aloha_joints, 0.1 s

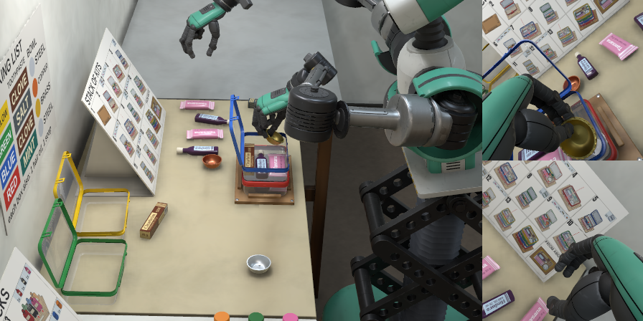R joints 116 72 -97 94 93 -56 3, 595 -345 202, 8 3 -100, 94 33 8, 34, tips 15 23 124, 24 72 125, 7 72 125, -10 40 66, -21 39 59. L joints 109 15 -99 120 53 -89 106, 415 -75 111, 7 -2 -100, -100 4 -7, 0, tips 15 -41 124, 23 -53 125, 6 -51 125, -10 -43 56, -22 -41 51. Torso joints 200. Base. Camera 488 1582 1075, 0 -84 -54, -100 0 1
[1.899, 0.264, -1.729, 2.100, 0.932, -1.557, 1.847, 0.00, 0.015, -0.041, 0.124, 0.023, -0.053, 0.125, 0.006, -0.051, 0.125, -0.010, -0.043, 0.056, -0.022, -0.041, 0.051, 2.018, 1.265, -1.688, 1.640, 1.630, -0.976, 0.044, 0.36, 0.015, 0.023, 0.124, 0.024, 0.072, 0.125, 0.007, 0.072, 0.125, -0.010, 0.040, 0.066, -0.021, 0.039, 0.059, 0.200, 0.000, 0.000, 0.000]

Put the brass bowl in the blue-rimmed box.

[1.873, 0.259, -1.768, 2.097, 0.886, -1.541, 1.871, 0.00, 0.016, -0.052, 0.119, 0.023, -0.048, 0.123, 0.005, -0.046, 0.122, -0.010, -0.043, 0.056, -0.021, -0.041, 0.052, 2.019, 1.265, -1.688, 1.641, 1.630, -0.976, 0.044, 0.36, 0.015, 0.023, 0.124, 0.024, 0.072, 0.125, 0.007, 0.071, 0.125, -0.010, 0.041, 0.066, -0.021, 0.039, 0.059, 0.200, 0.000, 0.000, 0.000]
